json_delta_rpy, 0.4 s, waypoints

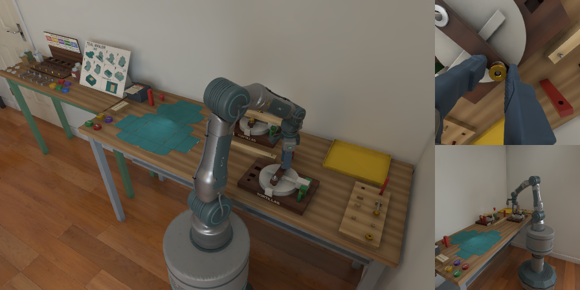R 446 -79 104, 5 3 -100, 82 56 6, 33. Base. Camera -508 -497 987, 60 50 -62, 63 -78 -2

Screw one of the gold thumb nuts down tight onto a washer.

{"arm": {"position": {"x": -13.5, "y": 6.5, "z": -0.1}, "rotation": {"roll": -0.1, "pitch": 0.1, "yaw": 54.7}}, "base": {"forward": 0.1, "left": -0.1, "turn_left": 0.0}}
